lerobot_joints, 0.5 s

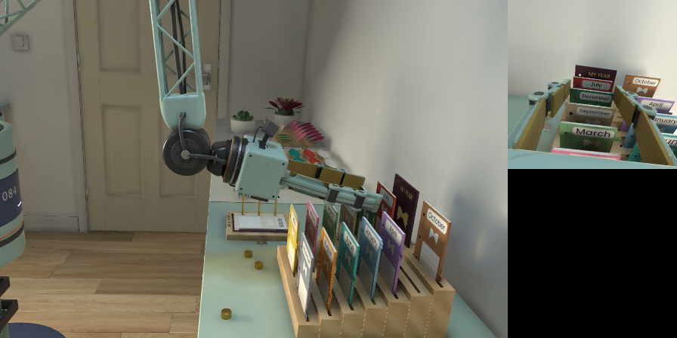R joints 27 55 118 -29 -72 4, 949 -284 185, 98 3 -21, 3 -100 0, 91. Torso joints 149. Base. Camera 701 -1068 466, 5 95 -30, 100 -3 6
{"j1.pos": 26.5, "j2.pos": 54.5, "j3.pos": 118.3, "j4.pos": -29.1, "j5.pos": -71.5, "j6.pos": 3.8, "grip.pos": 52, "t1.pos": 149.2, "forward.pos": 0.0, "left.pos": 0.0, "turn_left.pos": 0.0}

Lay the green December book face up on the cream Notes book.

{"j1.pos": 26.5, "j2.pos": 51.4, "j3.pos": 119.0, "j4.pos": -29.5, "j5.pos": -69.4, "j6.pos": 5.1, "grip.pos": 45, "t1.pos": 149.3, "forward.pos": 0.1, "left.pos": 0.1, "turn_left.pos": 0.0}
